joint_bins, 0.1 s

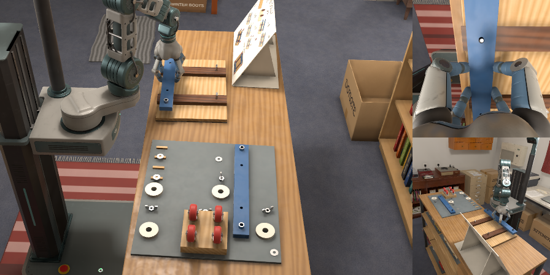R joints -30 -26 -2 135 0 47 101, 347 299 68, 0 0 -100, 71 -70 0, 66, tips 0 -42 156, 43 0 157, 0 43 157, -42 0 157. Torso joints 588. Base. Camera 496 -1463 1308, 0 75 -67, 100 2 2

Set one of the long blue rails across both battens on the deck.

128 128 131 129 128 124 128 80 128 128 128 128 128 128 128 128 128 128 128 128 128 128 128 128
